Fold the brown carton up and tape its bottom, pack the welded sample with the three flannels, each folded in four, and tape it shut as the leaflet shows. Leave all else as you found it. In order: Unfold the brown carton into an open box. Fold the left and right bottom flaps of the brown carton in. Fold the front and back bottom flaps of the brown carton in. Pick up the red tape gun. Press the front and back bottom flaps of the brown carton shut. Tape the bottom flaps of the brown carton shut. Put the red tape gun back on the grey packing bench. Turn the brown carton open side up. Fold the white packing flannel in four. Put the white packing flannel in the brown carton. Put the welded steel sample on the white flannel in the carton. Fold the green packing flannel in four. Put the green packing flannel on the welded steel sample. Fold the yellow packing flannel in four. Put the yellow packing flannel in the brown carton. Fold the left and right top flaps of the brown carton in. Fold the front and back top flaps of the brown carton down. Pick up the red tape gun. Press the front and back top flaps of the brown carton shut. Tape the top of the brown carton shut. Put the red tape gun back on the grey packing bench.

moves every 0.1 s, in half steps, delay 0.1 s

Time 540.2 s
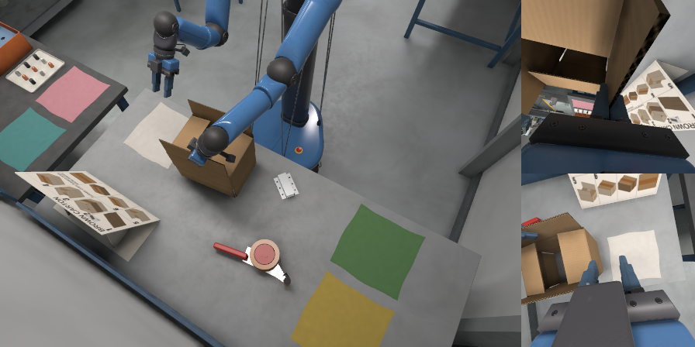C565 R399729434473585455414500551041e441735512 L428750381452585522458500409007e505705431

L523500493500472500500
L522500495500472500500
L523498498499472502500
L524500499500472500500
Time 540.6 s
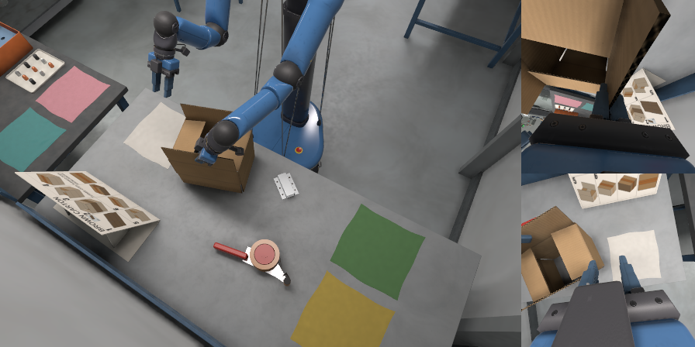C565 R399729434473585455414500551041e441735512 L433750379448585510482500402007e510713436

L524500499500472500500
L524500499500472500500
L523500500500472500500
L524500503500474500500
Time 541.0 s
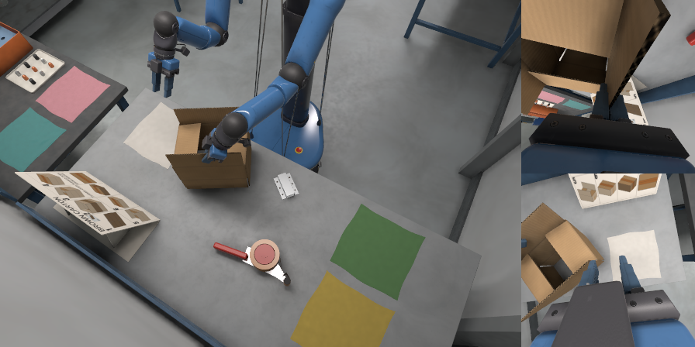C565 R399729434473585455414500551041e441735512 L439750379447585498504500400007e515721442

L523500505500474500500
L523498505500472500500
L524498508500472500500
L524500508500472500500
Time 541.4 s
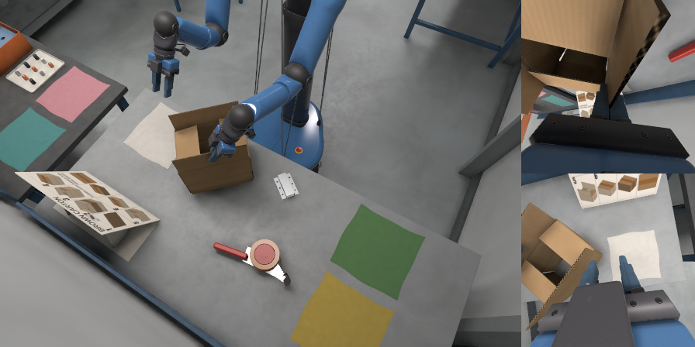C565 R399729434473585455414500551041e441735512 L443750380448585488522500403007e519726447

L523500509500472500500
L520500510500472500500
L520500510500472500500
L521500511500472500500
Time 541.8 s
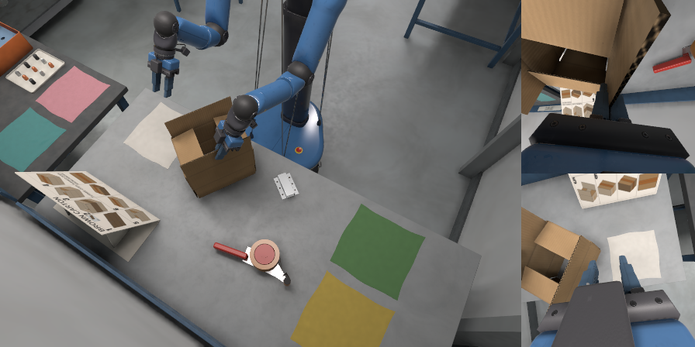C565 R399729434473585455414500551041e441735512 L449750381452585477543500410007e522731453

L522498514500474500500
L519498514500474500500
L518500516500472500500
L518500516500472500500
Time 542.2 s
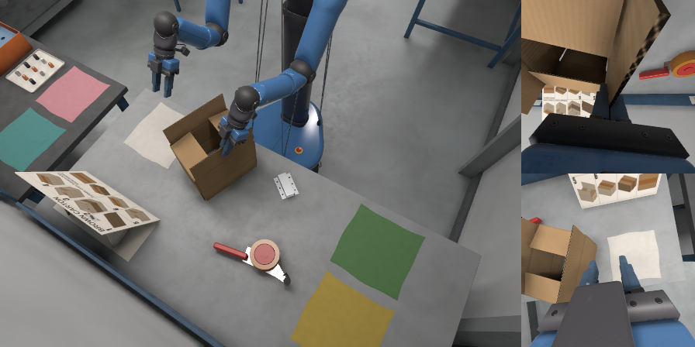C565 R399729434473585455414500551041e441735512 L453750384458585468561500421007e524734459

L517500518500472500500
L517500518500472500500
L514500516500476500500
L510500514500480500500
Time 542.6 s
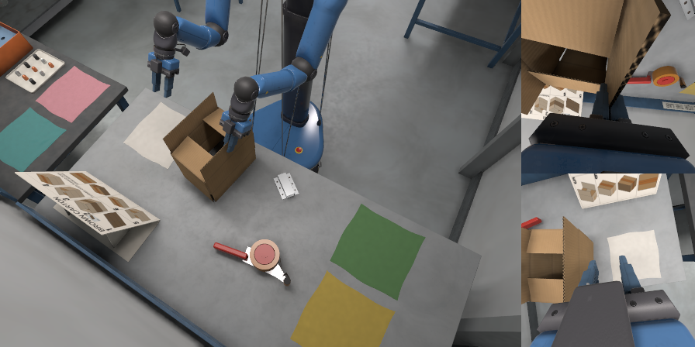C565 R399729434473585455414500551041e441735512 L457750388466585459577500437007e526736464

L507500511500484500500
L506500509500488500500
hold
hold
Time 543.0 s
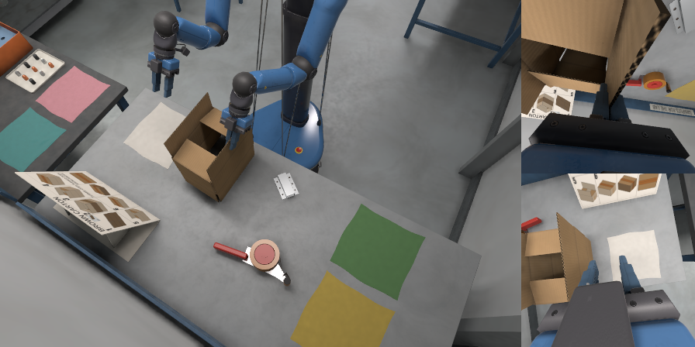C565 R399729434473585455414500551041e441735512 L459750390472585455585500448007e526737466

hold
L499500502500500500521
hold
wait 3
L500498500
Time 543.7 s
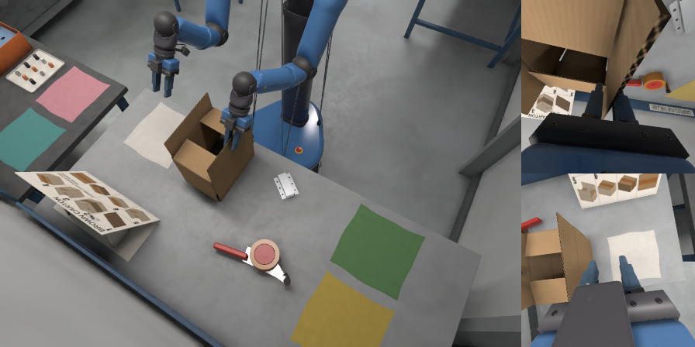C565 R399729434473585455414500551041e441735512 L459750391472585455585500448028e526737467

hold
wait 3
R503502499498500496497 L500490500
R505504496496500491494 L502478501
R508508491494500487500 L503466499
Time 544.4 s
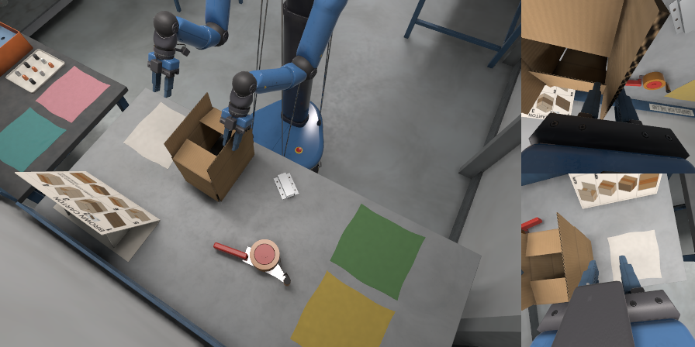C565 R400729434474585454414501551041e441735513 L459749391472585455585500448028e526737466

R509510489492498486488 L503456499
R510514487491498480500 L501448498502500504500
R512514484490500478495 L505448496506500509494
R513514482489500477500 L510468495513500517500
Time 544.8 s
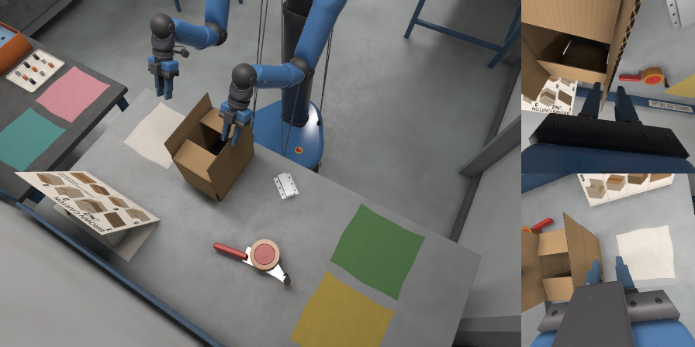C565 R402732432484585449415514550029e440735514 L460740391471585455585501448028e523735463

R515514483488498478494 L512492496519500523490
R514514485488498478500 L513502494519502526500
R514514485489500477495 L513502494519502526496
R514514485489500477500 L513502494519500526500
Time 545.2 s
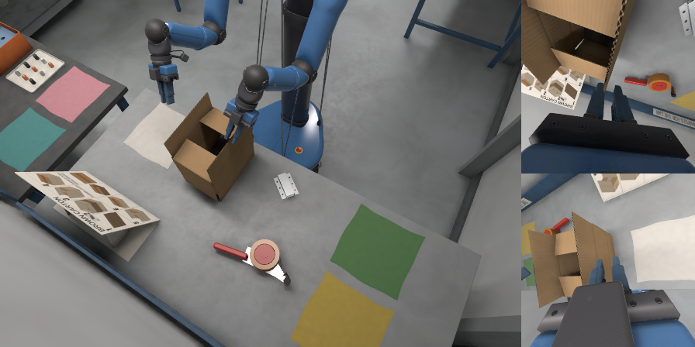C565 R404735428499581442419533548018e439736516 L462736389457584466583521449018e526735460

R512512484489498477496 L513502494519500526496
R512512484489498477500 L513502494519500526500
R512512484488500478493 L513500494521500527500
R512512484488500478500 L513500494521502527500
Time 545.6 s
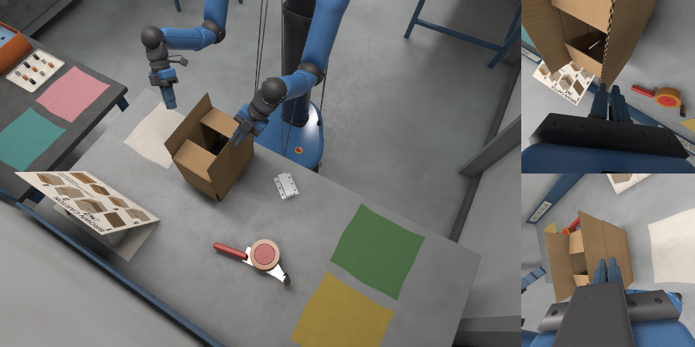C565 R407738424514575435426551544007e438736518 L465736388441578478576545453011e532736458

R515514483489500479500 L512502496517502525496
R520522482493500484500 L502520501513500520500
R525528483495498490500 L490538508510500514495
R526528485 L484544511
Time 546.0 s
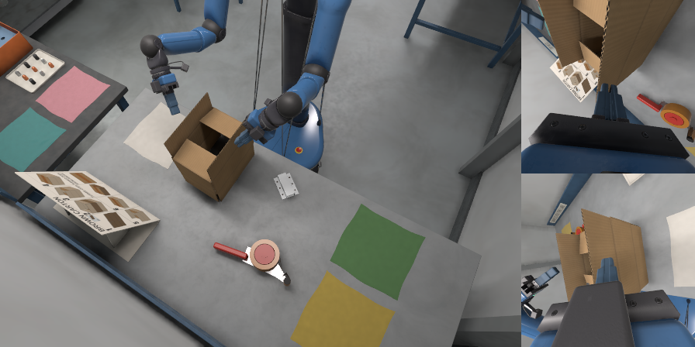C565 R410741421524568430434564540000e439737520 L467737387428569488567563460003e537737458

R522526488 L481542512
R515520491 L485532509
R511514493 L491522506
L496510502499500502500
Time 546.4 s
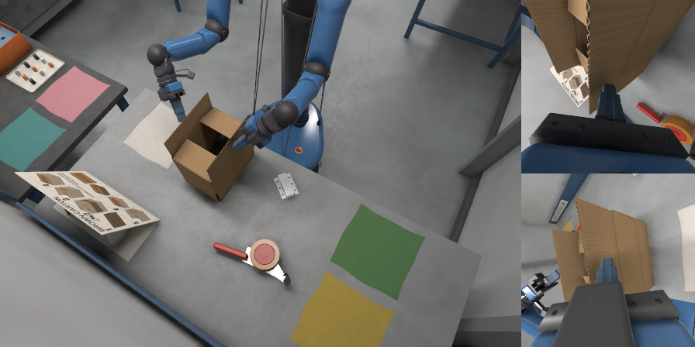C565 R415747418527566429436567538000e441738521 L463747389425566490564567462000e538738462

R503500499
hold
hold
hold
R503500499 L498500503
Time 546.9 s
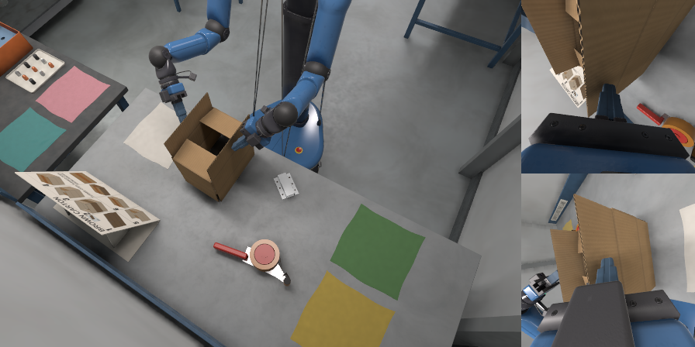C565 R417749417527566429436567538000e442738521 L462749390425565490564567462000e538738463

R506500499 L495500504
R507498497 L495496504
R508496495 L492494505
R510494495 L492494505498500499500
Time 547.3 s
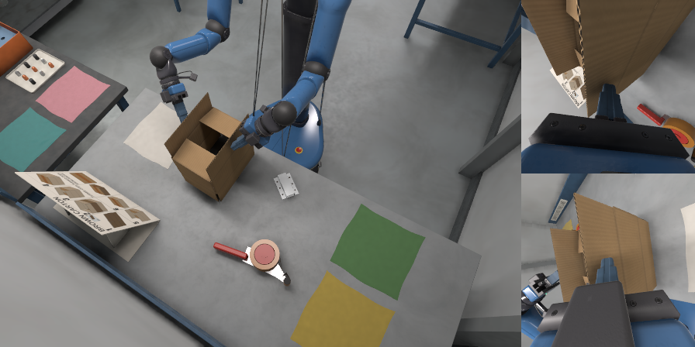C565 R418749416527566430436567538000e442738521 L462748390425566490564567462000e538739463

R510492495502500501500 L491494506499500497500
R510492495 L490494508
R510496495 L489496507498500499500
R513500494499500502500 L489500507
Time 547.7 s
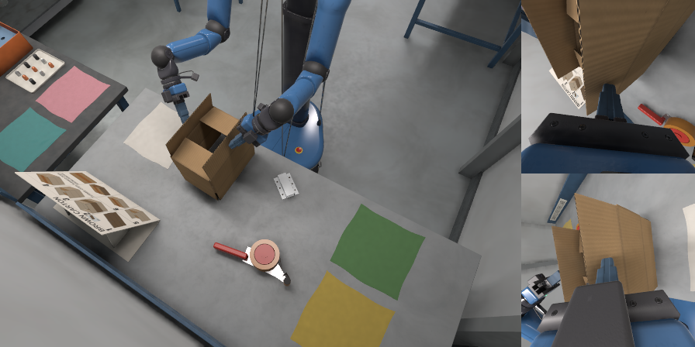C565 R419747415526567430435566539000e442738520 L460747391426567489565566462000e537738463

R514500492 L488500509
R514500492502500501500 L488500509500500500500
R517500492 L485502509498502499500
R500498500498500499500 L500498500500500500500
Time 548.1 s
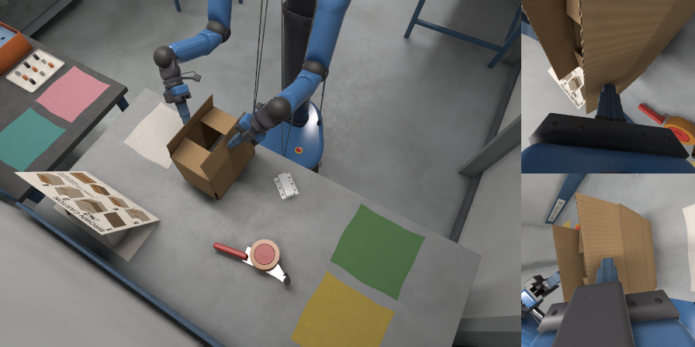C565 R420748414524568431434564540000e443738520 L459748392427568488566564461000e536738464

L503498499
hold
L496500502501502503500
hold
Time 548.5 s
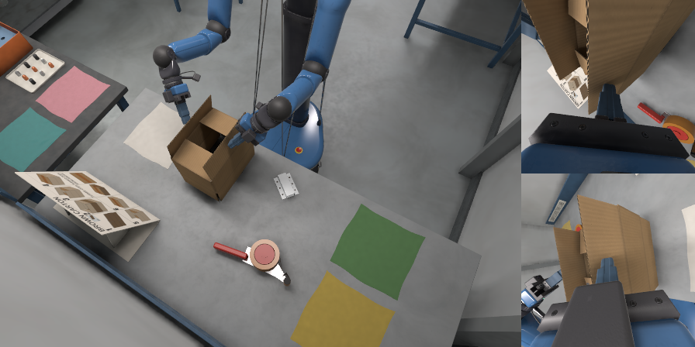C565 R420747415524567430435564540000e443738520 L459747391427568488566564461000e536738464

hold
R504494500502502497500 L498494503504498500500
R502488501506506494500 L499486502507492500500
R499482502508512491500 L500478500510486499500
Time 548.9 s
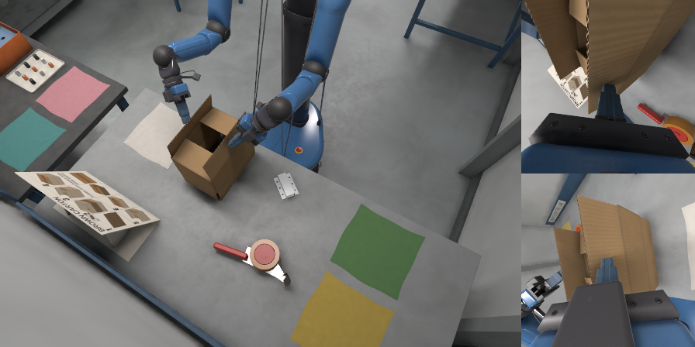C565 R420746415524568431436565542000e443738520 L460746391427568488567565464000e536738464

R496476502511518490500 L503474499513482498500
R496470502512522489500 L505468496514478500500
R495468504513524487500 L505464496517476499500
R495468504516524486500 L506464499518474497500
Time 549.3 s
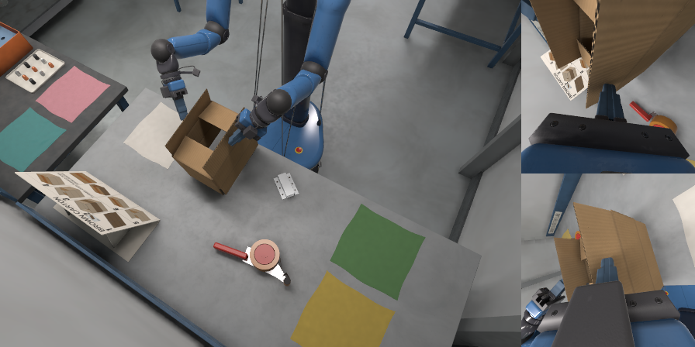C565 R419741416519572434448565556000e442737517 L461740390430570484572567481000e535738462

R494468501516526486500 L504466500517472499500
R495472497516526486500 L503472507517472499500
R498476492516524486500 L502478513518474497500
R502482485517524487500 L496484521518474497500
